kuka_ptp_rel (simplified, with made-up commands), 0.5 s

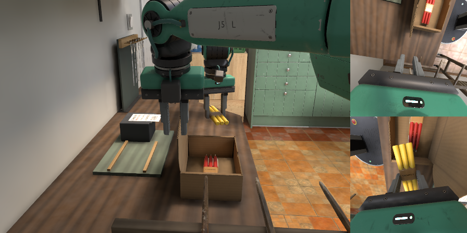R joints 94 32 -104 119 -93 78 -10, 464 -89 150, -1 0 -100, 99 11 -1, 42. L joints 97 51 -95 97 103 -84 -54, 608 261 247, -3 -17 -98, -99 16 0, 23. Torso joints 642. Base. Camera 630 802 464, -4 -94 -34, -100 5 -2

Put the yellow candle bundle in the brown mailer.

R: PTP_REL {A1 -1.76, A2 -13.46, A3 0.72, A4 -7.89, A5 0.28, A6 -0.77, A7 21.28}
R: GRIP(37.9)
L: PTP_REL {A1 0.38, A2 -0.05, A3 0.16, A4 0.06, A5 0.23, A6 -0.41, A7 0.18}
SET_torso({t1 -4.2})
